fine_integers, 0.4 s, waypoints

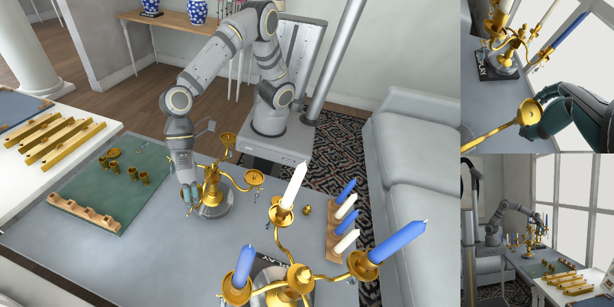R 522 -107 213, -2 2 -100, 87 49 -1, 49, tips 13 8 104, 20 69 106, 6 69 105. Base. Camera 791 60 656, -69 -20 -70, -34 94 7
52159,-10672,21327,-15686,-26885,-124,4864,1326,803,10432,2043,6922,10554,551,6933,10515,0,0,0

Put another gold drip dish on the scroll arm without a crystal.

52084,-10661,19151,-15680,-26888,-127,3396,1444,1917,10337,1944,6272,10523,545,6395,10436,-12,1,0
